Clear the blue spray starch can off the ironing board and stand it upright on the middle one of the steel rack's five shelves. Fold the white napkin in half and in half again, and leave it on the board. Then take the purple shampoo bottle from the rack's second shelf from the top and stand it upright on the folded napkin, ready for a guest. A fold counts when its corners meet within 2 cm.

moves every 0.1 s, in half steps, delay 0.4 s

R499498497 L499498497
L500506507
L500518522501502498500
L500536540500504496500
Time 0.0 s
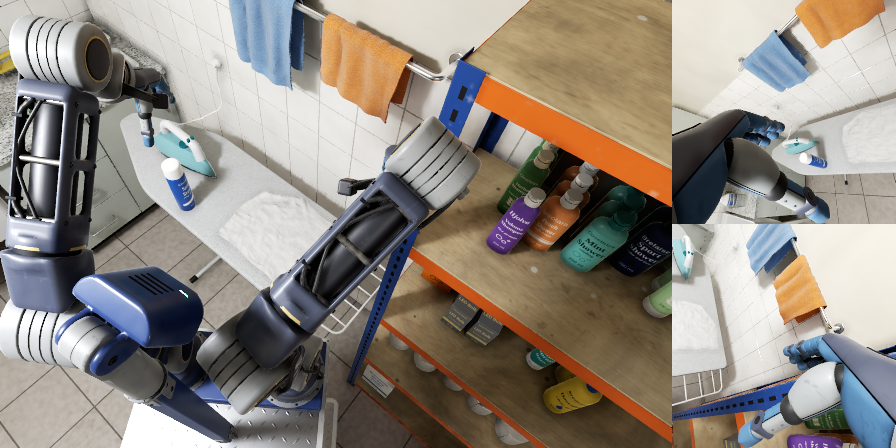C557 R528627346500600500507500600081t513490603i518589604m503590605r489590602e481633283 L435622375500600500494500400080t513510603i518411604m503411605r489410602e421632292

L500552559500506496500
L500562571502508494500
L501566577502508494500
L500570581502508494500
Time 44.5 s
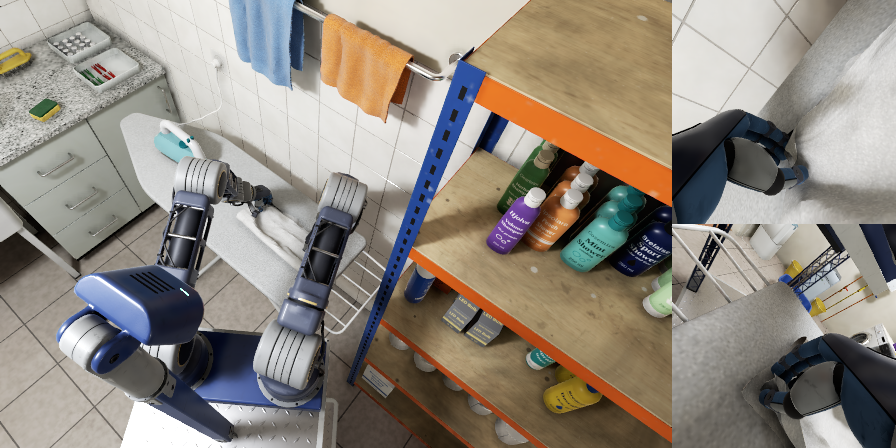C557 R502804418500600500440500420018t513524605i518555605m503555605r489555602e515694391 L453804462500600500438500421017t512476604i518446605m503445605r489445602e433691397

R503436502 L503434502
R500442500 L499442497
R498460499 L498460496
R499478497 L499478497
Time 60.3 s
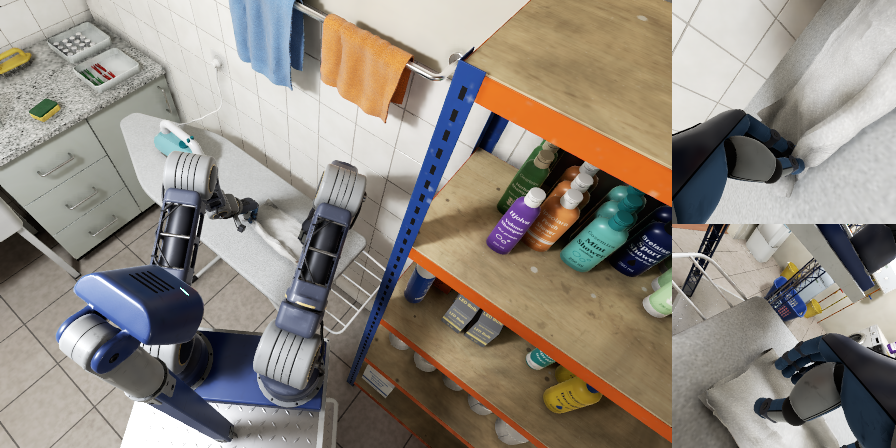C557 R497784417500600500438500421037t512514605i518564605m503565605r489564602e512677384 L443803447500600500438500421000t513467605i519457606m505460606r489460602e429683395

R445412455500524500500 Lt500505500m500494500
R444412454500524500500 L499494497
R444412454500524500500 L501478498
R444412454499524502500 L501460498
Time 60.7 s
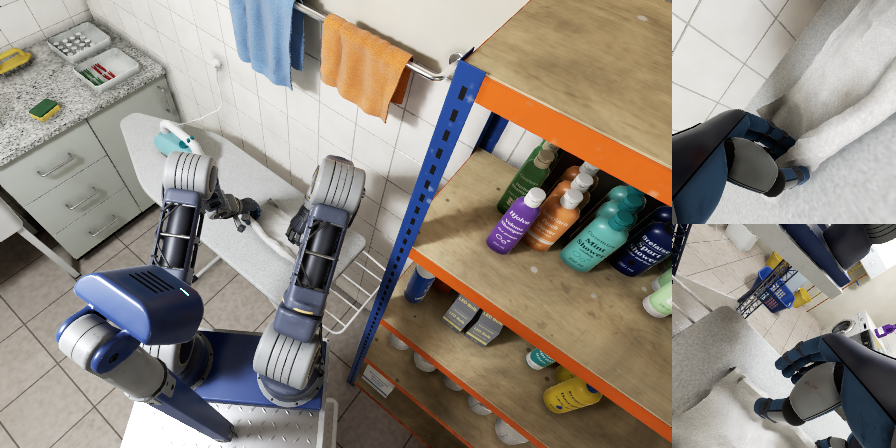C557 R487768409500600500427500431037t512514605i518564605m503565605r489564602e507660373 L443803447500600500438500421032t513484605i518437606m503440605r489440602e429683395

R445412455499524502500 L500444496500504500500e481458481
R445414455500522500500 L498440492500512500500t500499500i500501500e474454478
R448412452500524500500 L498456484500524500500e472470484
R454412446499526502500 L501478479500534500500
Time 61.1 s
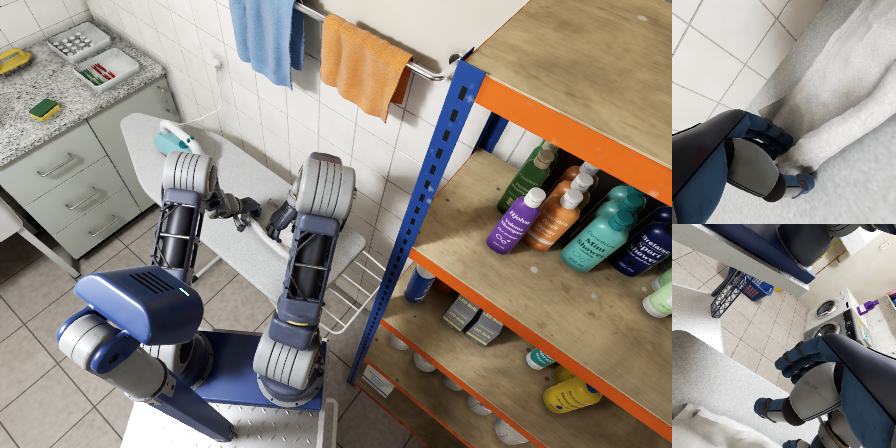C557 R475749400500600500416500446037t512514605i518564605m503565605r489564602e501644356 L443800447500600500438500421037t513486604i517436606m503436605r489436602e429679393

R467412441499530502500 L500490478500538500500
R481414433500532500500 L501492477500538500500m500501500
R505424425500536500500 L499492476500538500500
R532436421500536500500 L500492478500538500500
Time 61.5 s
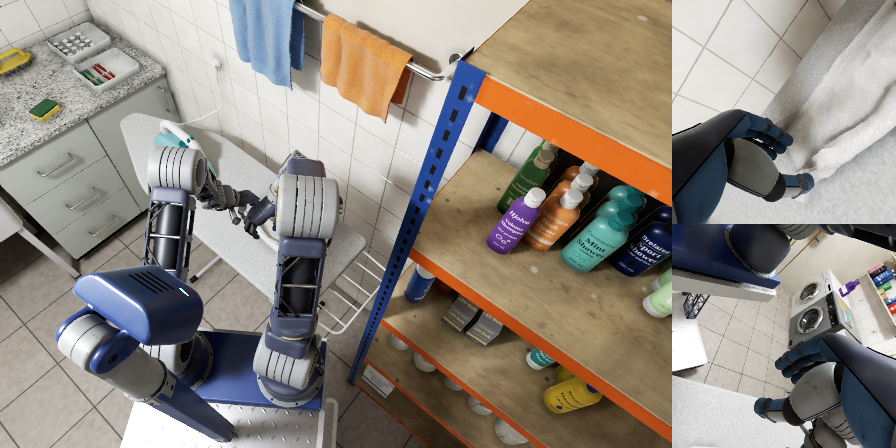C557 R464730390500600500407500462037t512514605i518564605m503565605r489564602e493634335 L443791445500600500429500430036t513485604i517436606m503436605r489435602e424673390

R556454420500534500500 L500494478500538500500
R573472423499532502500 L501494477500538500500r500501500
R585486431499530502500 L505494477500538500500
R593496436498528499500 L510492478500538500500
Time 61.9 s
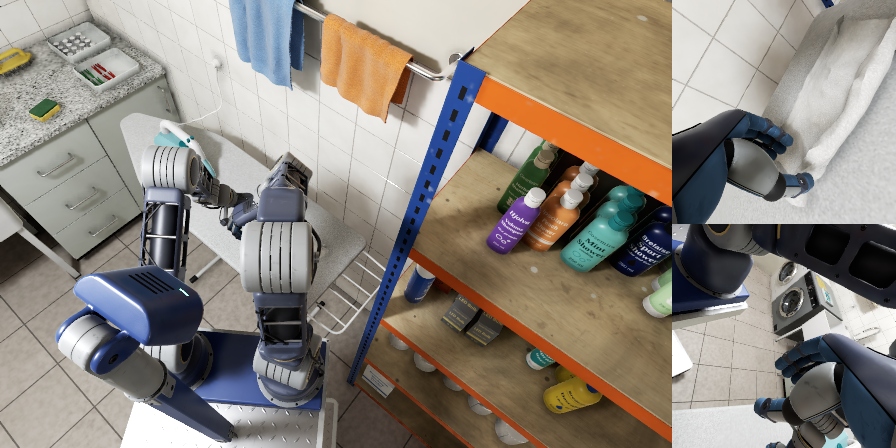C557 R462713375500600500401500487037t512514605i518564605m503565605r489564602e483630306 L443789440500600500411500454036t513485604i517436606m503436605r489435602e422673390

R597502438498526499500 L513492475500540500500
R597506441498524499500 L520492472500540500500
R597506441499524497500 L527492472500538500500
R597506441499524497500 L534490472500538500500e530500498
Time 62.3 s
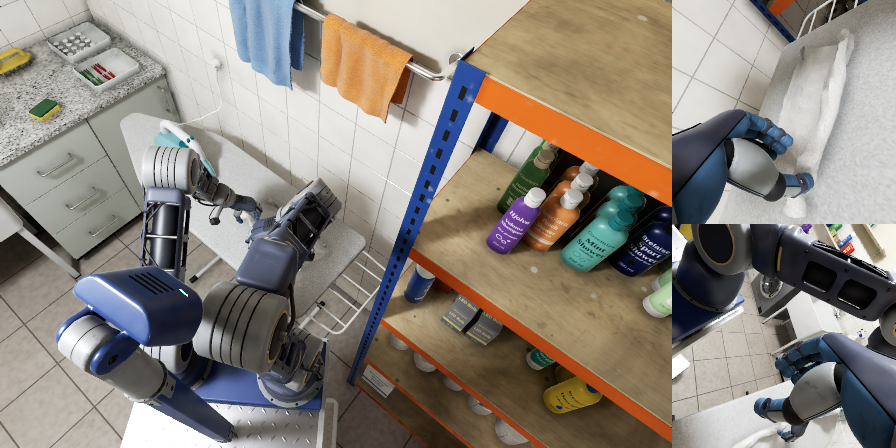C557 R478708360499600501401499511037t512514605i518564605m503565605r489564602e476632289 L444788436500600500402500481036t513485604i517436606m503437605r489436602e423673390

R599508442498524499500 L545488467498538499500e538498496
R599508442498524499500 L558488466498538499500e540498493
R600506441498524499500 L573486464500538500500e547496490
R600506441499524497500 L587486461500538500500e555494485
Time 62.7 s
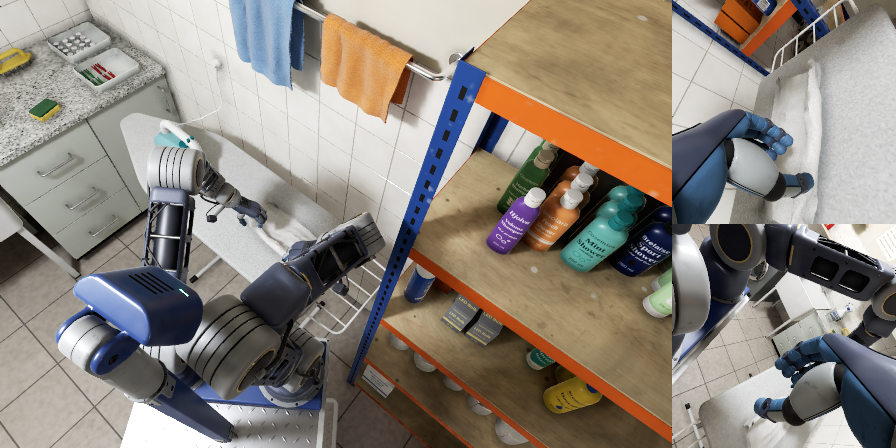C557 R499709347499600501405499530037t512514605i518564605m503565605r489564602e474633287 L449787430500600500401500510036t513485604i517436606m503437605r489436602e427673390

R598506440498524499500 L599484461500534500500e559496483
R597506441498524499500 L603486462500532500500e561500482
R597506441498524499500 L603486462501532498500e561504482
R597506441498524499500 L599494464501530498500
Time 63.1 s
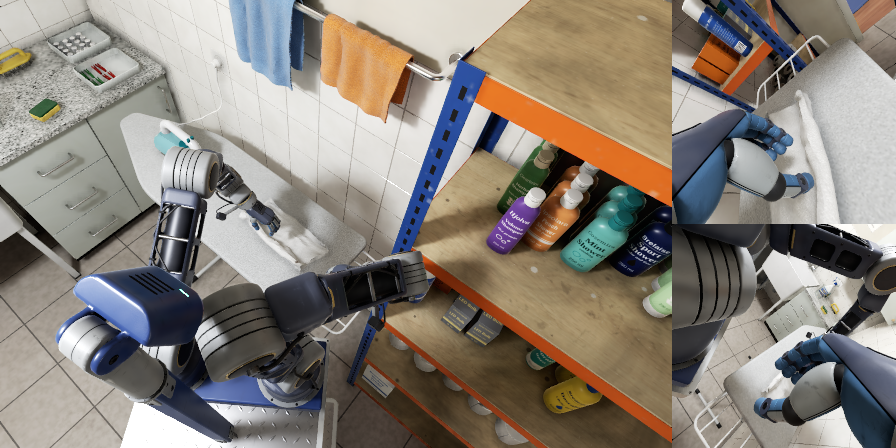C557 R520710335499600501412499547037t512514605i518564605m503565605r489564602e479631295 L463784423500600500408500538036t513485604i517436606m503437605r489436602e438672388

R594508442498526499500 L582520469500524500500
R594506442499526497500 L557544477500516500500
R594506442499524497500 L528550487500508500500
R594506442500524500500 L508540495
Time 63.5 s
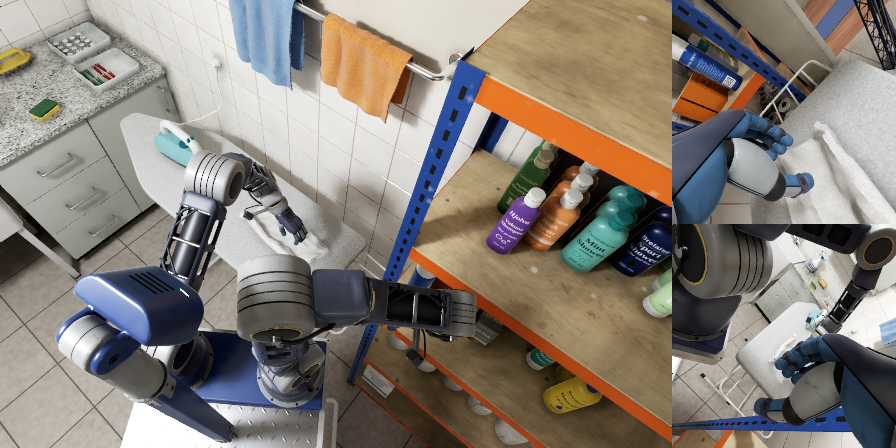C557 R538712324499600500421499561037t512514605i518564605m503565605r489564602e489630303 L482782416500600500418500558036t513485604i517436606m503437605r489436602e448672385

R594506442500524500500 L501522498
R593506441500524500500 L498506499
R588506445500522500500
R580506449499520497500e573538478
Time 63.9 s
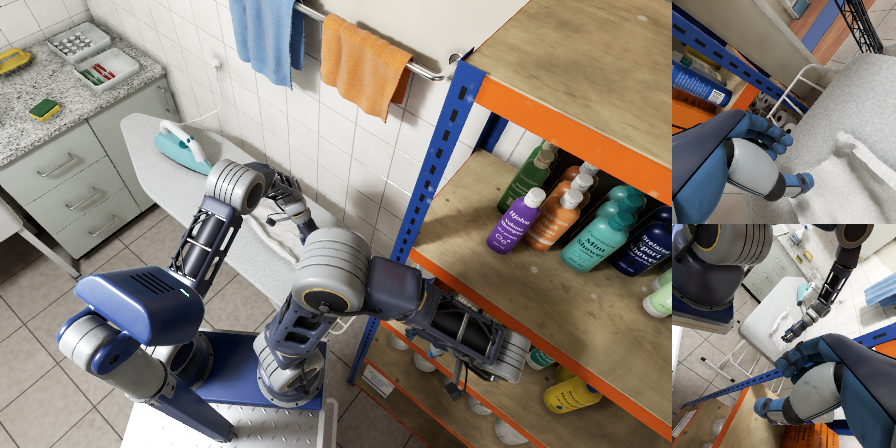C557 R562714310500600500435500576037t512514605i518564605m503565605r489564602e515634316 L495790411500600500427500568036t513485604i517436606m503437605r489436602e456681386

R563504462499514497500e548526469
R542500472500510500500
R519500486500506500500
hold
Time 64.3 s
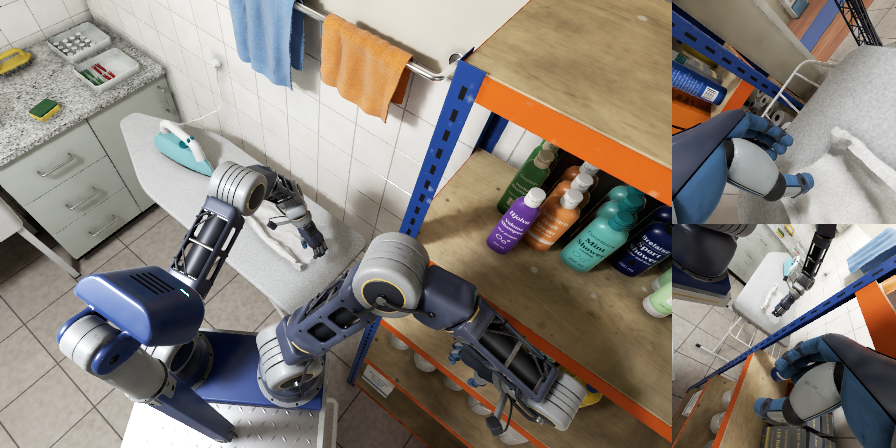C557 R582715298499600500449499586037t512514605i518564605m503565605r489564602e535643315 L495792411500600500427500568036t513485604i517436606m503437605r489436602e456682387

R498498499
hold
L499502497
L500516500
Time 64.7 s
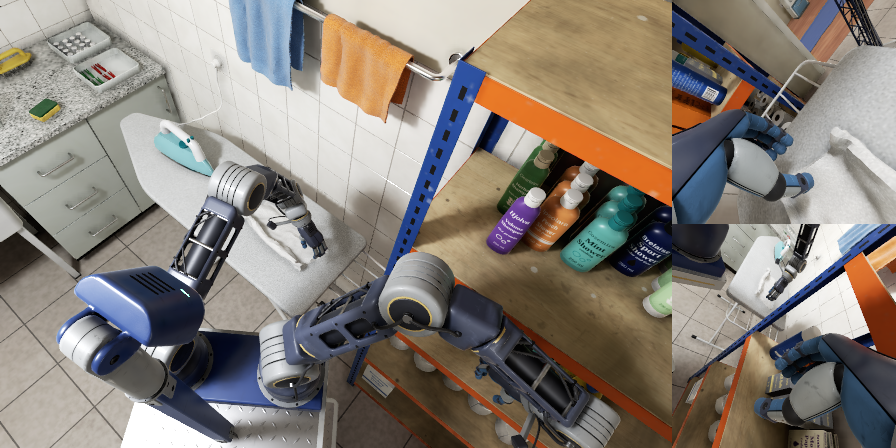C557 R590716294499600500455500589037t512514605i518564605m503565605r489564602e539646312 L495792411500600500427500568036t513485604i517436606m503437605r489436602e456682387

L501532503
L500544504e510540514
L499548502
L498542499
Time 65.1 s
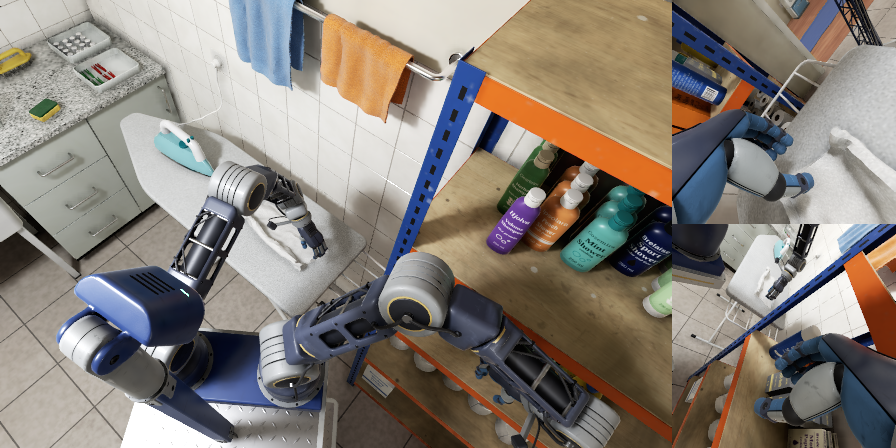C557 R590716294500600500455500589037t512514605i518564605m503565605r489564602e539646312 L496794411500600500427500568036t513485604i517436606m503437605r489436602e456683387

L500530500
L498514499
Lt499499500i500501500
Li501501500
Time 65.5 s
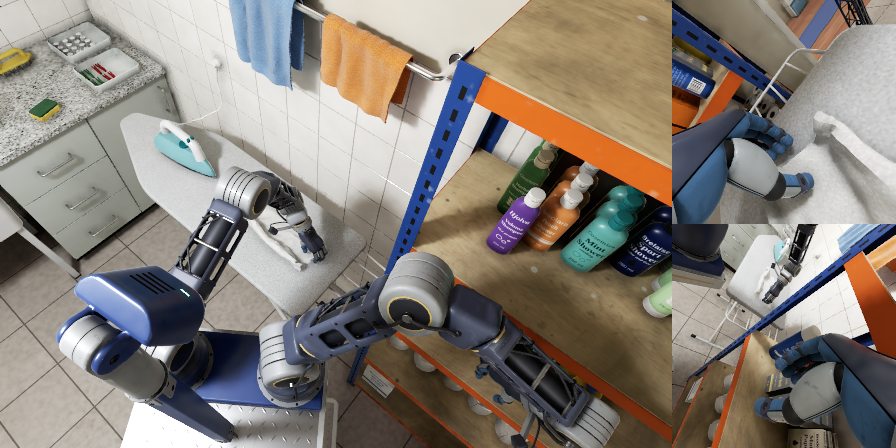C557 R590716294500600500455500589037t512514605i518564605m503565605r489564602e539646312 L496804412500600500427500568036t513485604i517436606m503437605r489436602e458691390

Lt498499500
Lt499495500i501506500m500505500r500505500
Li500506500
Li500506500m500505500r500505500
Lt499496500i500507500m500505500r500505500
Lt500495500i500507499m500505500r500505500
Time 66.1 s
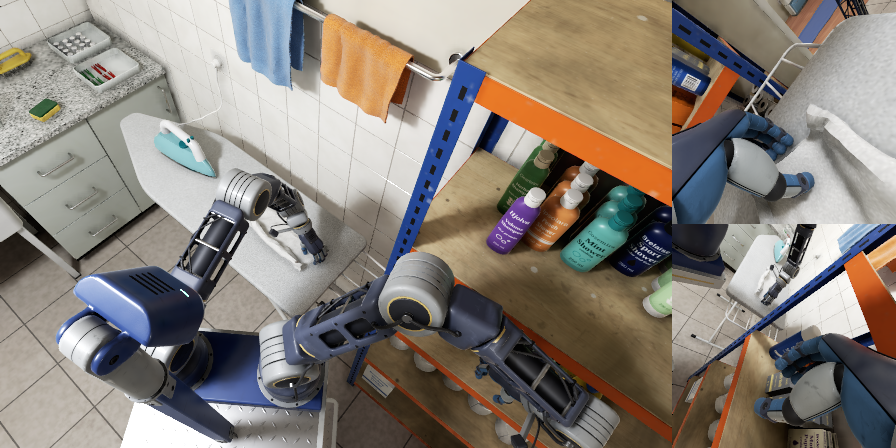C557 R590716294500600500455500589037t512514605i518564605m503565605r489564602e539646312 L496805412500600500427500568035t514485604i518437606m503437605r489437602e458692390

L497508498i500508499m500505500r500505500
Lt500495500i500508499m500505500r500505500
Lt500495500i500505500m500505500r500505500
Li500505500m500506500r500505500
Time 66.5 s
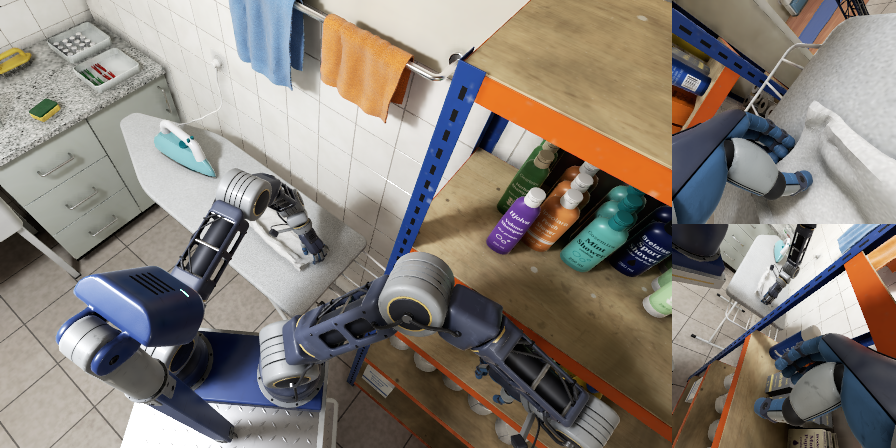C557 R590716294500600500455500589037t512514605i518564605m503565605r489564602e539646312 L496805412500600500427500568027t513482605i518440606m503444605r489444602e458692390

Lt499500500i500505500m500506500r500505500
Li500505500m500506500r500505500
Li500505500m500506500r500505500
Li500505500m500506500r500505500
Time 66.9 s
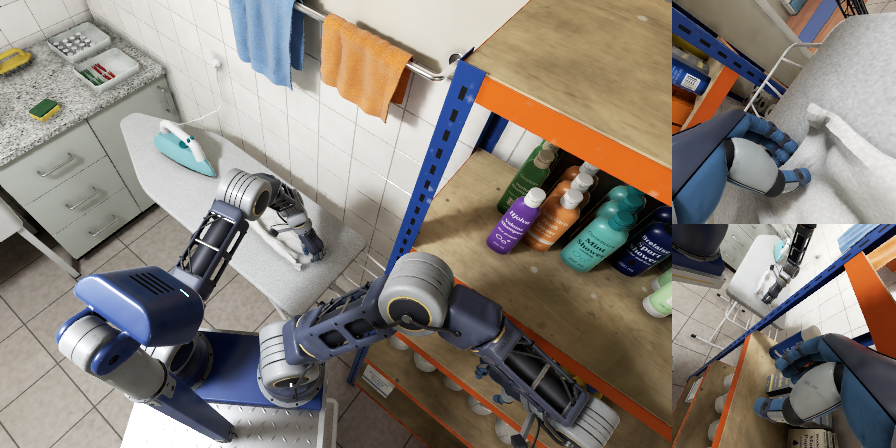C557 R590716294500600500455500589037t512514605i518564605m503565605r489564602e539646312 L496805413500600500426499568017t513479605i518449605m503450606r489450602e458692390

Lt500499500i500506499m500506500r500505500
Li500506499r500505500
Lt500490499i499504499m500502499
Lt501477494i498510496m501505497
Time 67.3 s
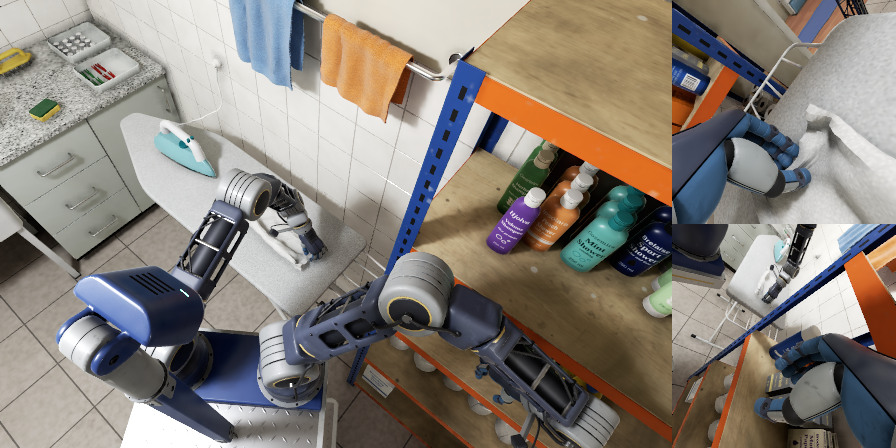C557 R590716294500600500455500589037t512514605i518564605m503565605r489564602e539646312 L496805412500600500427499568012t513480605i518455606m503457606r489456602e458692390

Lt503465487i498515492m501509495
Lt504465484i498516491m501510494
hold
Li498517490
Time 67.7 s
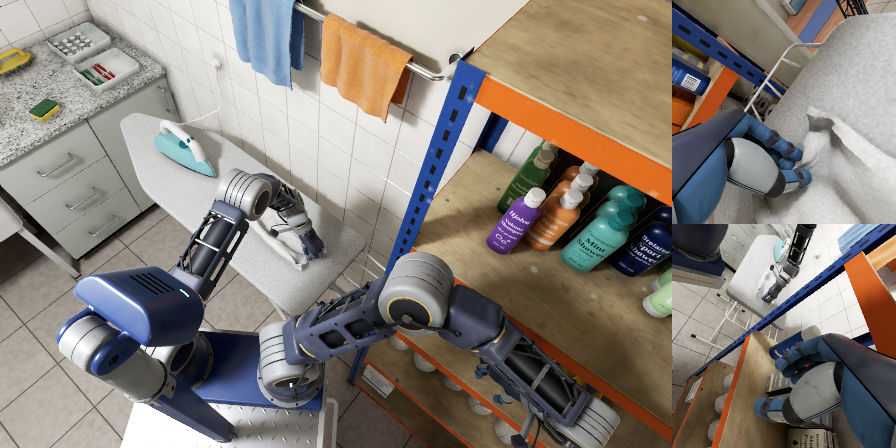C557 R590716294500600500455500589037t512514605i518564605m503565605r489564602e539646312 L496805413500600501427499568005t513479605i518461604m503461605r489461602e458692390

Lt504466484
Li497518490
L500504493
L500494493t504466483
